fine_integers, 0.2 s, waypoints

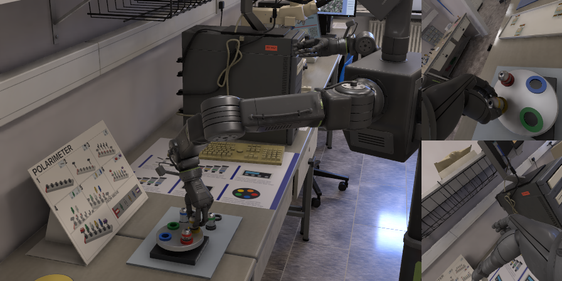R 443 -272 471, 48 86 -15, 87 -49 -6, 81, tips 13 -10 103, 18 89 104, 3 90 105, -11 90 102, -24 88 86. L 449 335 92, 18 -6 -98, 93 -31 19, 19, tips 13 -24 104, 20 -55 105, 4 -56 105, -8 -36 47, -18 -36 43. Base. Camera -402 1450 871, 54 -76 -36, -81 -58 0
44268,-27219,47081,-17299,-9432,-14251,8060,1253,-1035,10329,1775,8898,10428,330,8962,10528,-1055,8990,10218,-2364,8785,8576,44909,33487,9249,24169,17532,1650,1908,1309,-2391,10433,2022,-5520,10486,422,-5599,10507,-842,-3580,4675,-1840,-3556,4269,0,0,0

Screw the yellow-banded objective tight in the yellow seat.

44267,-27225,47078,-17295,-9440,-14261,8060,1252,-1034,10329,1776,8898,10428,330,8961,10529,-1056,8989,10218,-2364,8784,8576,44893,33493,9278,23575,18390,1721,657,1309,-2291,10433,2022,-5620,10487,422,-5699,10507,-850,-3598,4650,-1812,-3556,4267,-1,5,-1
